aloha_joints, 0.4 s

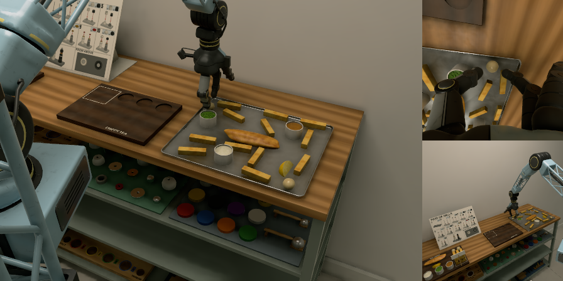R joints 22 51 -1 90 2 36 -9, 753 -290 916, 4 -1 -100, 96 -26 4, 40, tips 0 -33 176, 30 122 159, 0 30 178, -30 122 159. Torso joints 607. Camera -404 -406 1600, 80 8 -60, 10 -99 1
[0.387, 0.895, -0.016, 1.570, 0.026, 0.633, -0.155, 0.26, 0.000, -0.033, 0.176, 0.030, 0.122, 0.159, 0.000, 0.030, 0.178, -0.030, 0.122, 0.159, 0.607]

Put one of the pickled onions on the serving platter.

[0.387, 0.932, -0.016, 1.564, 0.028, 0.601, -0.155, 0.26, 0.000, -0.033, 0.176, 0.030, 0.125, 0.156, 0.000, 0.031, 0.179, -0.030, 0.125, 0.156, 0.607]
